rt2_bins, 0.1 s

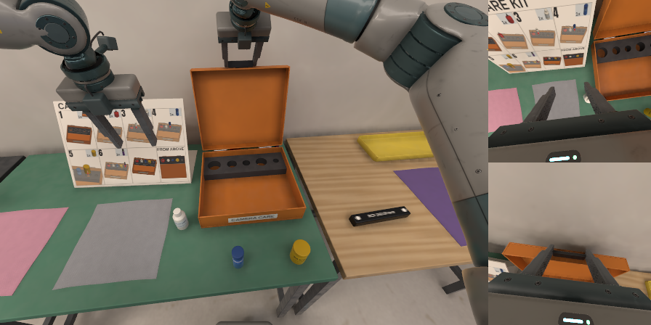R 810 12 364, 66 7 -74, 11 -99 0, 80. L 532 275 259, 20 2 -98, 11 -99 0, 74. Base. Head 0 44. Camera 138 1 561, 72 0 -69, 0 -100 0

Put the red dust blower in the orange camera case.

0 123 128 129 128 128 128 101 128 128 128 128 128 128 108 128 128 128 128 128
